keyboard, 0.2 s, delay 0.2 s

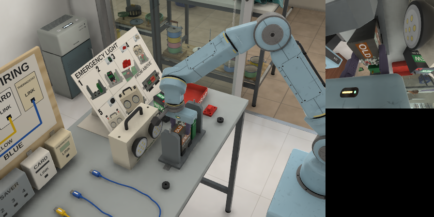R 7 823 891, -1 100 -1, -86 0 51, 47. Camera 928, -3 64 77, 100 4 0

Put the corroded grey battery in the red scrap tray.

> r16 s1 x12
